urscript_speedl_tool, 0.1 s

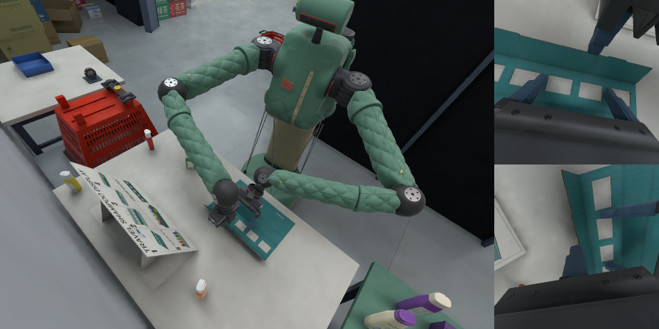R 10 841 397, -1 100 -1, 66 2 75, 0. L 66 874 438, -45 73 -51, -75 0 66, 110. Base. Camera 891, 10 76 64, 99 -12 0

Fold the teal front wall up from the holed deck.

speedl(in_tool([-0.008, 0.073, 0.002, 0.00, 0.00, 0.00]), a=5) # right
rq_move(255) # right
speedl(in_tool([0.000, 0.000, 0.000, 0.00, 0.00, 0.00]), a=5) # left
rq_move(0) # left
set_base([0.000, 0.000, 0.00])
